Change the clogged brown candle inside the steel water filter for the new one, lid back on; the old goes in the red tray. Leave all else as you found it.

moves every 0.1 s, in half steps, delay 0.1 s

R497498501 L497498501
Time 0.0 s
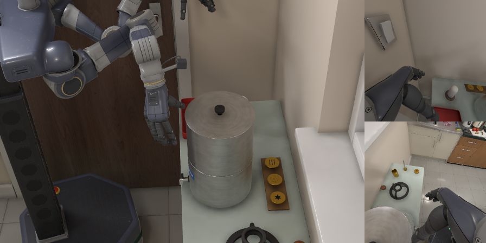C544 R479790551542588520475533409096t515488623i521606624m504606625r487607622l472604602e452765636 L496788689521583448410496456096t515512623i521394624m504394625r487393622l472396602e427792654

hold
Ri501500500r500489501l500498501
Ri502500500m501500500r500458494l502476507
Ri502500500m502500500r502437467l506446496
Rm502500500r503450448l507439468
Rl505462455
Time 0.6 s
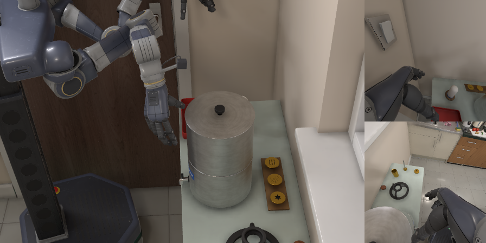C544 R479790551542588520475533409096t515488623i523605624m505606625r488550602l476562605e452765636 L496788689521583448410496456096t515512623i521394624m504394625r487393622l472396602e427792654

Rl501489465
Rl500500486
Rr500500495l501500495
Rl501501496
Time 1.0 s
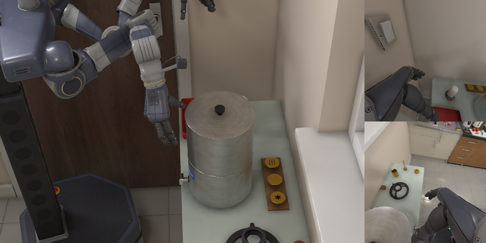C544 R479790551542588520475533409096t515488623i523606624m506606625r490540570l478538563e452765636 L496788689521583448410496456096t515512623i521394624m504394625r487393622l472396602e427792654

Rr500501497l500501497 Li501500500r500511501l500502501
Li502500500m501500500r500542494l502524507
Li502500500m502500500r502563467l506554496
Lr503550448l507561468
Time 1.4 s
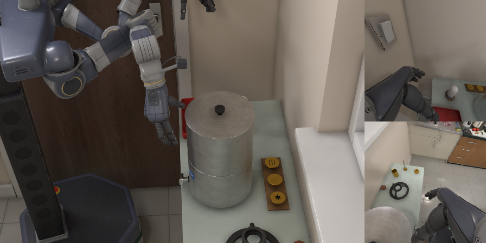C544 R479790551542588520475533409096t515488623i523606624m506606625r490540566l479539560e452765636 L496788689521583448410496456096t515512623i522395624m505394625r487423620l473411608e427792654

Lr502523457l505538455
Ll501511465
Ll500500486
Lr500500498l501500497
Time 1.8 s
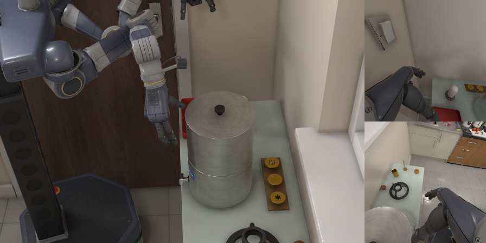C544 R479790551542588520475533409096t515488623i523606624m506606625r490541566l479539560e452765636 L496788689521583448410496456096t515512623i523394624m506394625r490461571l478462564e427792654

Lr500500498l501500498 B499497500
Lr500500498 B497490500
Lr500500498 B495481500
Ll500500499 B492471501
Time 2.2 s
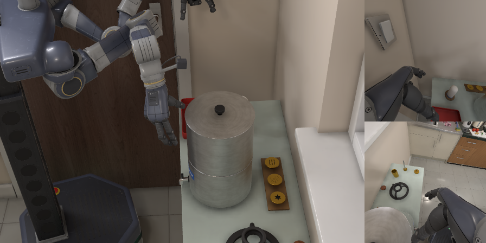C544 R479790549542588520475533409096t515488623i523606624m506606625r490541566l479539560e452765632 L496788687521583448410495456096t515512623i523394624m506394625r490461568l479462561e427792650

Lr500500498 B490461501
Lr500499499l500499499 B487453501
Lr500499499 B486448500
B484443500
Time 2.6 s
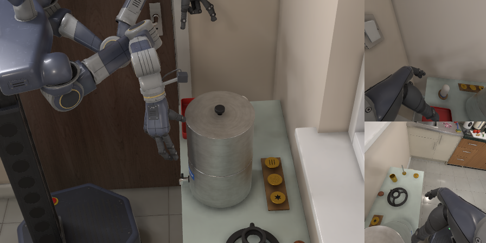C544 R480790530542588520475533409096t515488623i523606624m506606625r490541566l479539560e453765612 L496788668522583448410496456096t515512623i523394624m506394625r490460567l479461560e427792630

B484440501
B483438501
B483437501
B483437501
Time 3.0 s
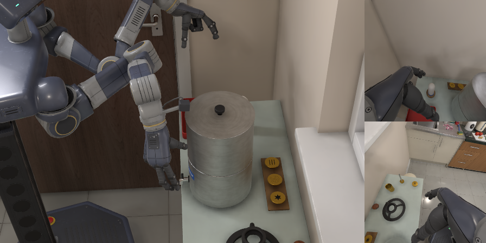C544 R481790503542588520475533409096t515488623i523606624m506606625r490541566l479539560e454765584 L497788640522583448411496455096t515512623i523394624m506394625r490460566l479461560e428792602

B484440501
B485445501
B487451501
B489457500
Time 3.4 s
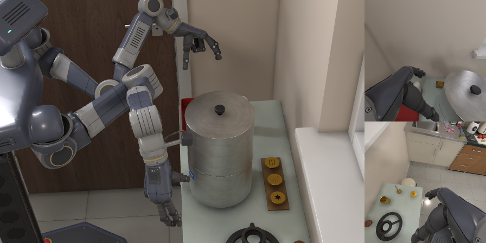C544 R483790476542588521476533409096t515488623i523606624m506606625r490541566l479539560e455765559 L498788614522583449411496455096t515512623i523394624m506394625r490460566l479461560e429792577

B490465500
B493474500
B495483500
hold
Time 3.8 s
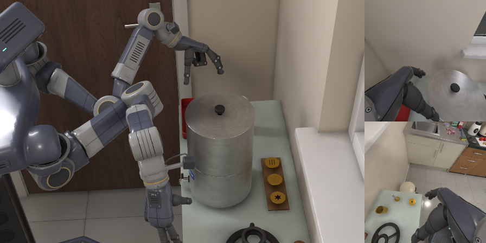C544 R483790461542588521476533409096t515488623i523606624m506606625r490541566l479539560e456766546 L499788599522583449411496455096t515512623i523394624m506394625r490460566l479461560e430792564

hold
hold
hold
hold
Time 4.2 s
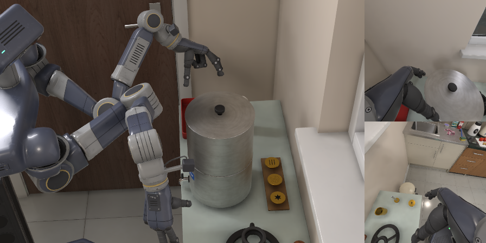C544 R483790462542588520476533409096t515488623i523606624m506606625r490541566l479539560e456766546 L499788600522583448411495455096t515512623i523394624m506394625r490460566l479461560e430792564

hold
hold
hold
hold
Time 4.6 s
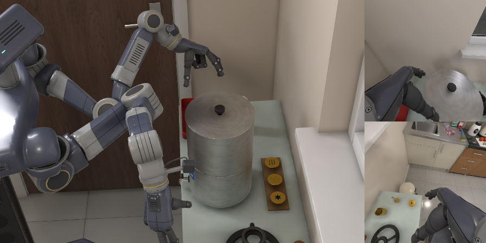C544 R483790461542588521476533409096t515488623i523606624m506606625r490541566l479539560e456765546 L499788599522583449411496455096t515512623i523394624m506394625r490460566l479461560e430792564

hold
R513494515500496500500t500503501i500494501m500497500 L502496505505510494500t500497501i500506501m500503500
R531488531502490501500t500511501i500485501m500488500 L506494510513520487500t500489501i500515501m500512500
R552480548503486504500t500512501i501486501m500488500 L509494513517524484500t500488501i501514501m500512500
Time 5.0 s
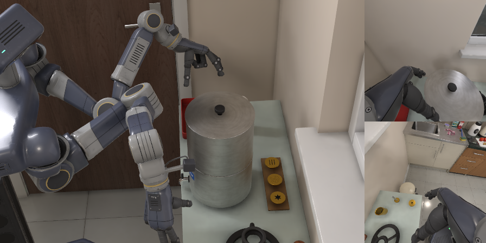C544 R486789463542588522478533408096t515489624i523601625m506604625r490541566l479539560e455766547 L500788599522584450409500460096t515511624i523399625m506396625r490460566l479461560e431792566

R568474561503484504500t500513500i501489500m500488500e487490513 L511494514518526482500t500488500i501511500m500512500
R574474566503480504500t500511500i500489500m500488500e488486512 L510494516518528482500t500489500i500504500m500511500
R575474569503480504500t500513500i500491500m500488500e493488505 L510492516518528482500t500494500i500504500m500505500
R575472569503480504500t500507500i500496500m500495500e496484500 L509492513518526482500t500495500i500503500m500504500
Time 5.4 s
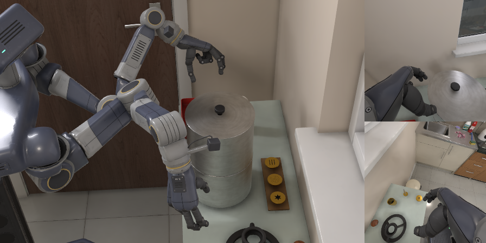C544 R501784476535589529489534407065t515506624i524584626m506587625r490541566l479539560e453763549 L502787603524587457403516480067t515495624i524412626m506412625r490460566l479461560e433793571

R575472569504480502500t500504500i500498500m500495500 L509494513518526482500t500493500i500504500m500502500r500500499l500500499
R573472568504480502500t500502500i500498500m500498500r500500499 L509494513516528481500t500499500i500501500
R574474566504480504500t500511499i499493499m500493499r500500498l500500498 L511492514516528481500
R576474567504480504500t500503500i500498500m500498500r500500499l501500500e513472473 L511492514518526482500t500502500
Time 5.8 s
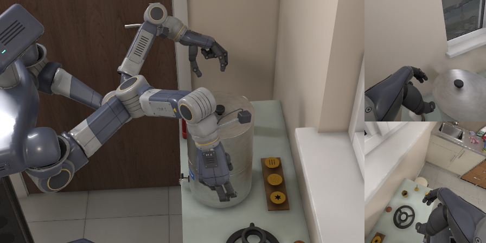C544 R517779492527590535502536407053t515512624i524580626m506581625r490541566l479539559e454759547 L505785606528589464405531503060t515490624i524415626m506414625r490460566l478461559e435793577

R576474567504480502500t500499500i500501500r500500501l500500501e515470470 L509492513518526482500
R573472565504480502500m500502500r500500501e520472461 L509494513518526482500
R568474561504482502500i500502500e525472450 L508494515518526482500
R552480548504486502500 L507494513514524485500
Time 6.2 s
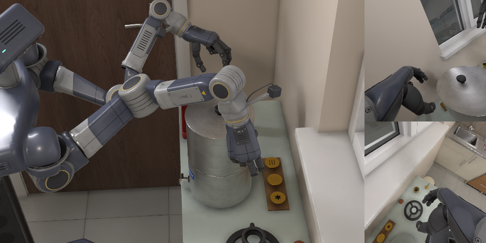C544 R534773506519589541514539409051t515514624i524580625m506580625r490540566l478539560e458753538 L508784609533590471413541527062t515491624i524415626m506414625r490460566l478461559e437793583

R535486533502490501500 L506494510511520487500
R517492515 L502496505506512492500
R503496504501498498500
hold
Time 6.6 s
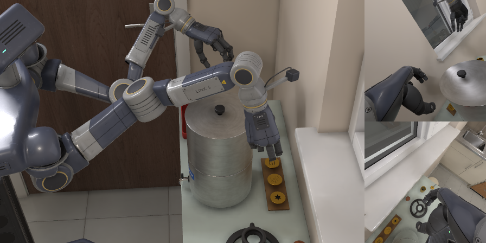C544 R541771513515589542519540410052t515514624i524580625m506580625r490540566l478539560e460750533 L510783611536589473420545540062t515491624i524415626m506414625r490460566l478461559e438792586

L496498500500500500500
L497500501
hold
R496500500
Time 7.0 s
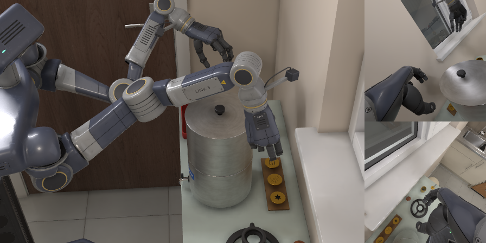C544 R541771513515589543520540410052t515514624i524580625m506580625r490540566l478539560e460751533 L510783611536589473420545541062t515491624i524415626m506414625r490460566l478461559e438792586

R493498501 L496498500
hold
R496498500
hold
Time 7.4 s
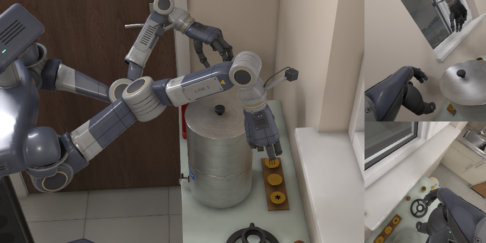C544 R541771513515589543520540410052t515514624i524580625m506580625r490540566l478539560e459751534 L510783611536589473420545540062t515491624i524415626m506414625r490460566l478461559e438792586

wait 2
R496498498501498498500
R500496496502496496500
R501492494502494496500
R503490490501492494500e510508489
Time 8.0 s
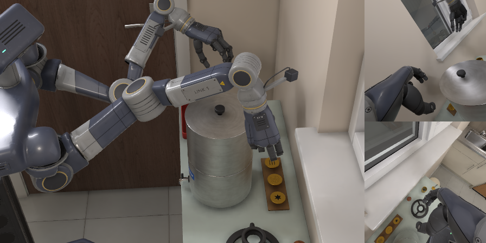C544 R541770512516588544523540411052t515514624i524580625m506580625r490540566l478539560e460750534 L510783611536589473420545540062t515491624i524415626m506414625r490460566l478461559e438792586

R505488489502490492500e512516488
R508484488501488489500e513516487
R510478485500484487500e512514484
R510474485499480484500e512516484
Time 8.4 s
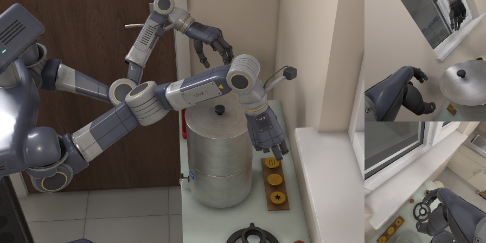C544 R544767509518587546534539414052t515514624i524580625m506580625r490540566l478539560e462753531 L510783611536589473420545540062t515491624i524415626m506414625r490460566l478461559e438792586

R510468485498478481500e516516481 L497498501
R512464486495474479500e514520480
R512458488492472476500e515522479
R511452492488468474500e518520473
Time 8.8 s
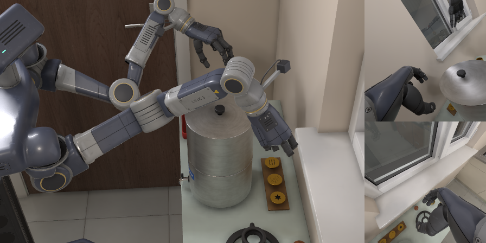C544 R547759506522586547555528422052t515514624i524580625m506580625r490540566l478539560e465757528 L510783611536589473420545540062t515491624i524415626m506414625r490460566l478461559e438792586

R509446496485466472500e517522470
R508444502481462471500e514522471
R505442512476458468500e514524471
R501440521472456466500e513530469
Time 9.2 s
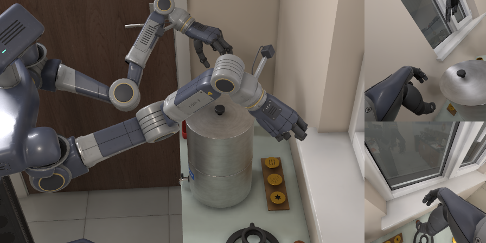C544 R550747506529587541579503439052t515514624i524580625m506580625r490540566l478539560e468762521 L510783611536589473420545540062t515491624i524415626m506414625r490460566l478461559e438792586

R496442531468454466500e513526469
R492446543463450466500e512526466
R488454555458448468500e512524463
R483464565455446469500e510526462
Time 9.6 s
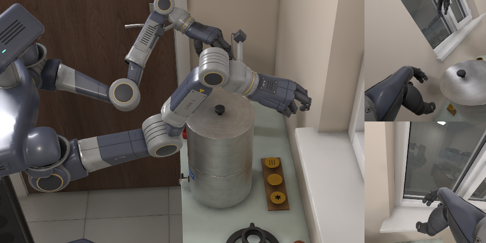C544 R549736514538588527592468476052t515514624i524580625m506580625r490540566l478539560e471768514 L510783611536589473420545540062t515491624i524415626m506414625r490460566l478461559e438792586

R478476576453444470500e509524464
R474490583452444471500e507526463
R469504590450442475500e505522462
R465520592451440478500e504520464
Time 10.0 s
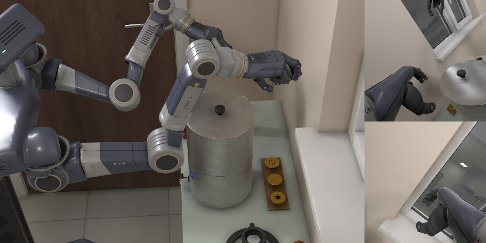C544 R545734531548587511582451530052t515514624i524580625m506580625r490540566l478539560e472773506 L510783611536589473420545540062t515491624i524415626m506414625r490460566l478461559e438792586

R461534592453440481500e502524465
R456550592454442484500e501522467
R452560588457442488500e499522466
R449570580462442490500e500516469
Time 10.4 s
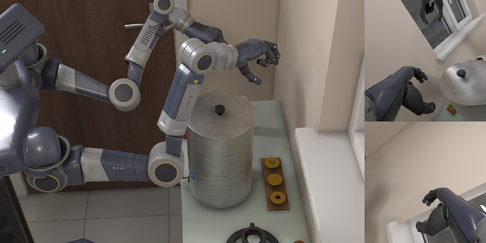C544 R536744551556583504552462577052t515514624i524580625m506580625r490540566l478539560e473777498 L510783611536589473420545540062t515491624i524415626m506414625r490460566l478461559e438792586

R446574572465444494500e497520470
R444580564468446497500e497516474
R443580556473450500500e497512474
R445576548477454502500e497510479
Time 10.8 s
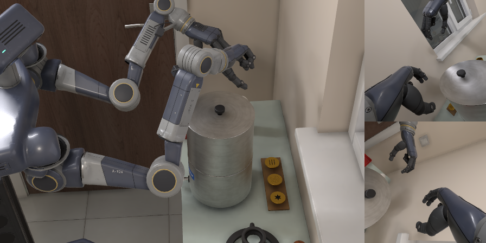C544 R525762565557582506515483597052t515514624i524580625m506580625r490540566l478539560e472780492 L510783611536589473420545540062t515491624i524415626m506414625r490460566l478461559e438792586

R446572538480456504500e496512480
R447566530485460504500e496514485
R453558523488468505500e497510487
R457550519490472506500e498506490
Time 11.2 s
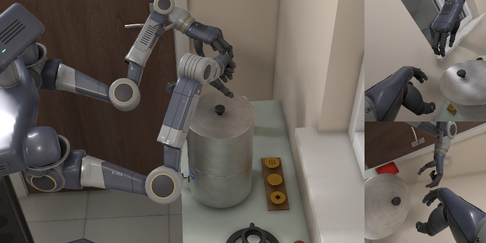C544 R514777572553584511486496599052t515514624i524580625m506580625r490540566l478539560e471783488 L510783611536589473420545540062t515491624i524415626m506414625r490460566l478461559e438792586

R464540513493476505500e498504490
R471532510494482504500e498506495
R477522506496488503500e499504497
R485510504
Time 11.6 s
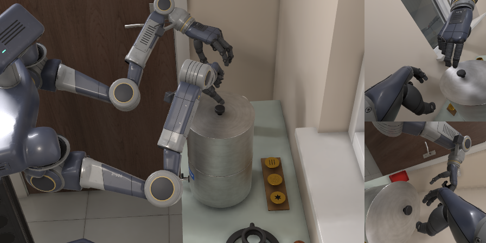C544 R508784575549586515472500596052t515514624i524580625m506580625r490540566l478539560e471784486 L510783611536589473420545540062t515491624i524415626m506414625r490460566l478461559e438792586

R493504501499498502500
hold
hold
hold
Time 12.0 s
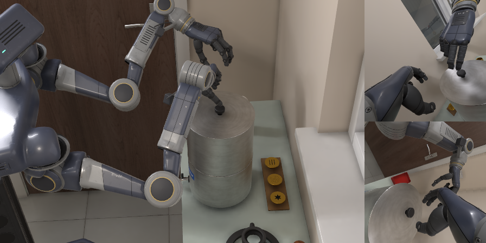C544 R507785575548587515471500596052t515514624i524580625m506580625r490540566l478539560e471784486 L510783611536589473420545540062t515491624i524415626m506414625r490460566l478461559e438792586

hold
hold
R497496501
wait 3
R502516501
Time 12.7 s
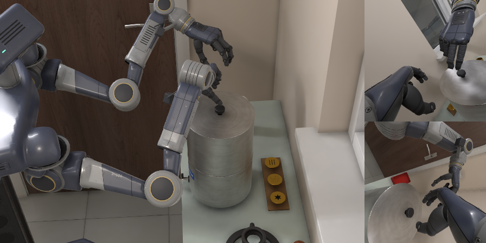C544 R507785575548587515471500596052t515514624i524580625m506580625r490540566l478539560e471784486 L510783611536589473420545540062t515491624i524415626m506414625r490460566l478461559e438792586

R507534504
R509542504
R509542504
R505538503
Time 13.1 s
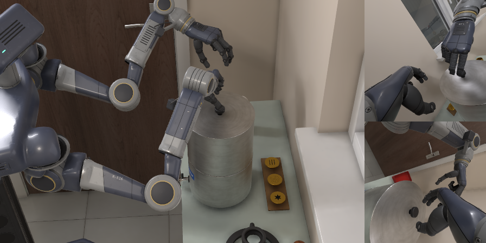C544 R509793576547587515471500596052t515514624i524580625m506580625r490540566l478539560e470789486 L510783611536589473420545540062t515491624i524415626m506414625r490460566l478461559e438792586

R502534501
R497530501e495516493
R497524501
R498514499
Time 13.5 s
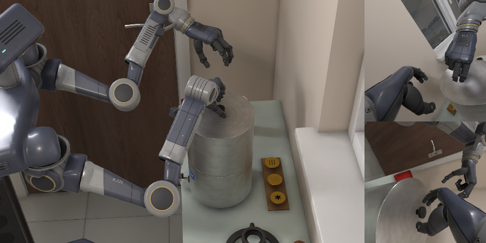C544 R510800576548587515471500596052t515514624i524580625m506580625r490540566l478539560e469793484 L510783611536589473420545540062t515491624i524415626m506414625r490460566l478461559e438792586

hold
hold
Rt500505500i501496500m500496500
Rt500512500i501488500m500488500
Rt500512500
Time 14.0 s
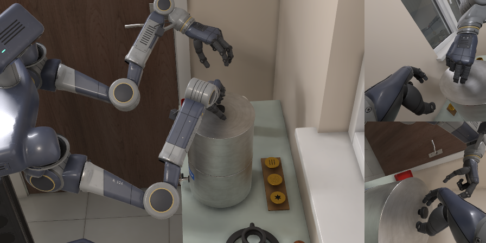C544 R510801576548587515471500596048t515516624i523579625m506578625r490540566l478539560e469794484 L510783611536589473420545540062t515491624i524415626m506414625r490460566l478461559e438792586

Rt500511500i500488500m500488500
Rt500501500i500487500m500489500
Rt500497500i500488500m500489500
R497502501t501506498i500500499m500499498r500500499l501500499
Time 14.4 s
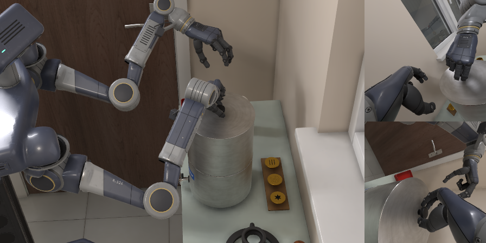C544 R510800576548587515471499596026t515523625i524564626m506565626r490540566l478539560e469794484 L510783611536589473420545540062t515491624i524415626m506414625r490460566l478461559e438792586

Rt501516496i499502498m500499497r500500497l501500497
Rt502523494i499501498m500498497
Rt501518496i499498499m500494498r500500497l501500497
Ri499494499m500491497r500500497l501500497
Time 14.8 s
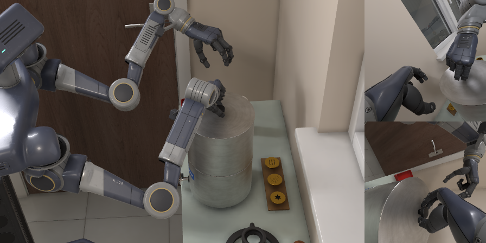C544 R510801576548587515471500596024t515527624i523565625m506567625r490540563l479539557e469794484 L510783611536589473420545540062t515491624i524415626m506414625r490460566l478461559e438792586

Rm500490497
Rr500500497l500500498
R497496501i500495499r500500497l500500498
R497482501
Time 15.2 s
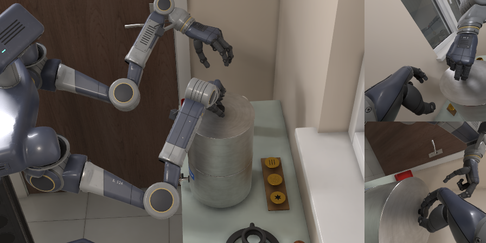C544 R510801576548587515471500596024t515527624i523564625m506566625r491540560l479539554e469794484 L510783611536589473420545540062t515491624i524415626m506414625r490460566l478461559e438792586

R497466501t501513497i500496499m500492497r499501497l500501498
R498454495t500511497i499497499m499493497
R496454485t500513497i499496499m499492497
R499464462t500515496i499495499m499491497r500501499l500501499
